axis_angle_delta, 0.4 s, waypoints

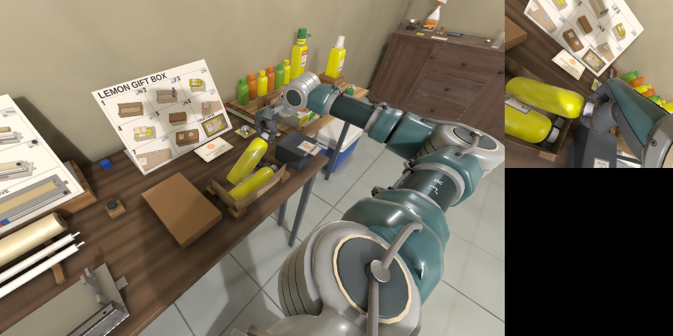R 372 -567 133, 0 -5 -100, 98 -21 1, 12, tips 14 28 124, 15 65 125, 7 45 63, -10 43 56, -22 42 51. Base. Head -56 45. Camera 96 -75 560, 39 -58 -71, -83 -55 0

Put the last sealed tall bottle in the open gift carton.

position: 0.1 1.7 -5.4; rotation: -0.78 -0.62 0.09 10.0; gripper: 0.0; thumb: 0.5 3.7 -1.7; index: 0.8 -3.7 -1.9; ring: 0.0 0.0 0.0; little: 0.0 0.0 0.1
base: 0.0 0.0 0.0
head: 0.1 0.0
